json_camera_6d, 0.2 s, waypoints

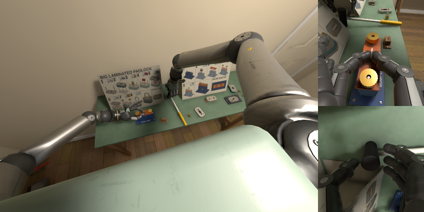R 91 -110 858, -7 44 90, 39 84 -38, 44, tips 0 -31 145, 23 29 147, 0 30 146, -23 30 146. L -116 44 731, 89 -7 45, 30 83 -46, 0, tips 0 9 144, 23 -78 145, 0 -6 146, -23 -77 146. Base. Head -16 58. Camera 1601, 0 -52 -85
{"right": {"position": [0.091, -0.110, 0.858], "rotation": [0.919, -0.322, 0.229, 0.389, 0.839, -0.381], "gripper": 0.044, "thumb": [0.000, -0.031, 0.145], "index": [0.023, 0.029, 0.147], "middle": [0.000, 0.030, 0.146], "ring": [-0.023, 0.030, 0.146]}, "left": {"position": [-0.116, 0.044, 0.731], "rotation": [0.340, -0.547, -0.765, 0.299, 0.834, -0.464], "gripper": 0.000, "thumb": [0.000, 0.009, 0.144], "index": [0.023, -0.078, 0.145], "middle": [0.000, -0.006, 0.146], "ring": [-0.023, -0.077, 0.146]}, "base": [0.000, 0.000, 0.000], "head": [-0.286, 1.021]}

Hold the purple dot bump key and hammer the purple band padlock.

{"right": {"position": [0.090, -0.107, 0.863], "rotation": [0.918, -0.322, 0.230, 0.390, 0.839, -0.380], "gripper": 0.044, "thumb": [0.000, -0.031, 0.145], "index": [0.023, 0.029, 0.147], "middle": [0.000, 0.030, 0.146], "ring": [-0.023, 0.030, 0.146]}, "left": {"position": [-0.116, 0.045, 0.731], "rotation": [0.339, -0.546, -0.766, 0.298, 0.834, -0.463], "gripper": 0.000, "thumb": [0.000, 0.000, 0.140], "index": [0.023, -0.077, 0.145], "middle": [0.000, 0.010, 0.138], "ring": [-0.023, -0.077, 0.146]}, "base": [0.000, 0.000, 0.000], "head": [-0.284, 1.019]}
